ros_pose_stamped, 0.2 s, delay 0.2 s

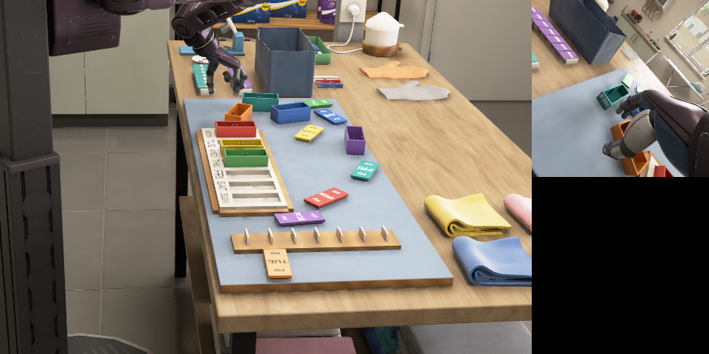R 460 38 89, 1 1 -100, 96 -29 1, 50, tips 12 8 105, 20 70 106, 6 71 106, -8 34 55, -18 33 50. Base. Camera -761 -1602 773, 58 70 -41, 78 -62 5
pose: {position: {x: 0.4599, y: 0.0377, z: 0.0894}, orientation: {x: -0.802, y: -0.597, z: -0.006, w: 0.001}}
gripper: {position: 0.0500}
thumb: {thumb_x: 0.0123, thumb_y: 0.0079, thumb_z: 0.1045}
index: {index_x: 0.0202, index_y: 0.0704, index_z: 0.1056}
middle: {middle_x: 0.0055, middle_y: 0.0706, middle_z: 0.1057}
ring: {ring_x: -0.0081, ring_y: 0.0340, ring_z: 0.0551}
little: {little_x: -0.0178, little_y: 0.0331, little_z: 0.0502}
base: {forward: 0.0000, left: 0.0000, turn_left: 0.000}

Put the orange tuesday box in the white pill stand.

pose: {position: {x: 0.4608, y: -0.0141, z: 0.0879}, orientation: {x: -0.929, y: -0.371, z: 0.000, w: 0.001}}
thumb: {thumb_x: 0.0124, thumb_y: 0.0076, thumb_z: 0.1045}
index: {index_x: 0.0202, index_y: 0.0706, index_z: 0.1056}
middle: {middle_x: 0.0055, middle_y: 0.0708, middle_z: 0.1057}
ring: {ring_x: -0.0081, ring_y: 0.0338, ring_z: 0.0543}
little: {little_x: -0.0176, little_y: 0.0332, little_z: 0.0503}
base: {forward: 0.0000, left: 0.0001, turn_left: 0.000}
